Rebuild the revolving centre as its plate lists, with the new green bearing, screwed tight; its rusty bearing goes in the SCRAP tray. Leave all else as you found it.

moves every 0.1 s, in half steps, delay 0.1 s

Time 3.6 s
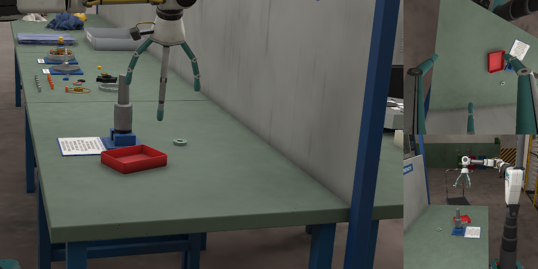C515 R483583642493594533498467594175t500404700i583548700m417548700e407525583

R496524671522500514500e571608564
R494512685518496513500e579596577
R486502696514488512500e589582593
R477500703509482509500e593564603
R465498705501476506500e598546616
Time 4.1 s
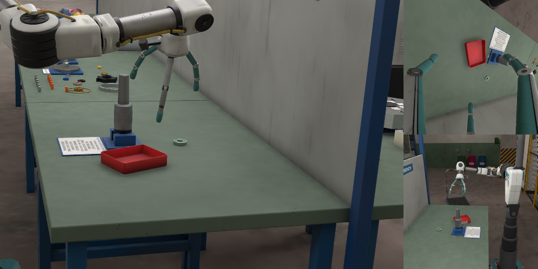C515 R482588678483587546502453588175t500404700i583548700m417548700e422547596

R455494702495472503500e598526624
R446486694490470498500e595510632
R440478683486468496500e591492635
R435470670483468489500e582476636
R434466654480470485500e574458635
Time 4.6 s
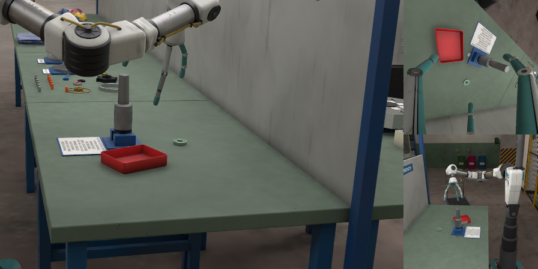C515 R474588715473587540488456589175t500404700i583548700m417548700e443553623

R434466638479472481500e563450631
R437466620477474478500e552442623
R440468604477476476500e541438614
R446470589480480475500e532432606
R450472573482482475500e523438590
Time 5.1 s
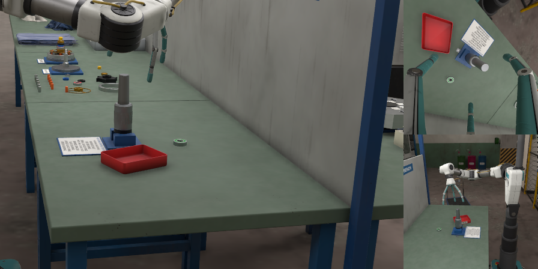C515 R460582746478596519463474589175t500404700i583548700m417548700e457543652

R458476560482486475500e516440581
R464480549483488477500e510446568
R472482540487490480500e505452557
R477484529488492484500e503458547
R483488522492494487500e501470533
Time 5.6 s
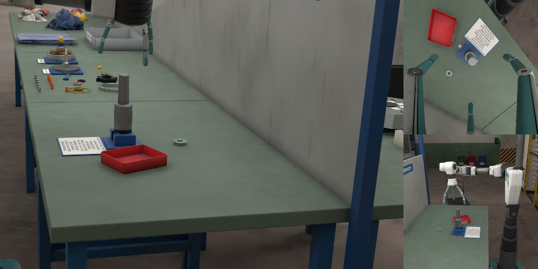C515 R453577758494600504451493587175t500404700i583548700m417548700e460530670

R488492514e501478522
R493494509499498496500e500490510
hold
hold
hold
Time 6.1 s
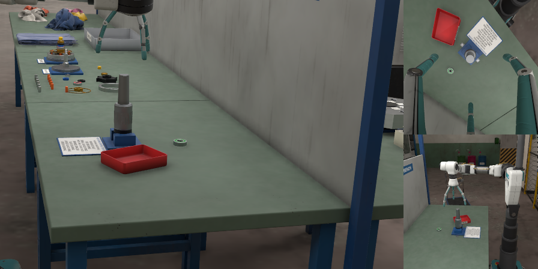C515 R451576760500600500448500585175t500404700i583548700m417548700e460525675

hold
hold
hold
R494498501
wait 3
R490510486498502500500t500501500i499500500m501500500e501494482
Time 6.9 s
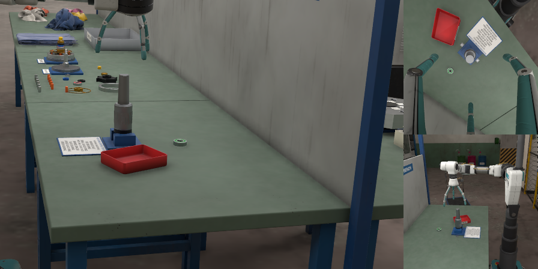C515 R451576760500600500448499585175t500404700i583548700m417548700e460525675

R482528471498504500500t500507500i494497500m506497500e501494464
R479558462500506498500t500512500i490494500m510494500e500510447
R479584462500506500500t500511500i490494500m510494500e498534447
R486604474500506500500t500511500i491494500m509494500e496550463
R490612488t500511500i491494500m509494500
